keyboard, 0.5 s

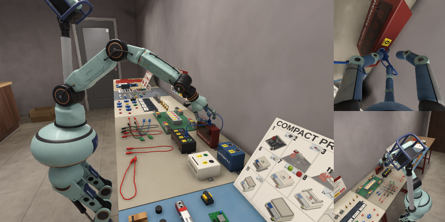R 227 348 885, 60 78 16, 74 -62 26, 35, tips 0 -25 147, 23 13 147, -22 13 147. Base. Camera 499, 0 33 94, 100 1 0

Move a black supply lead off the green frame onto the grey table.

> a7 r22 s2 x2
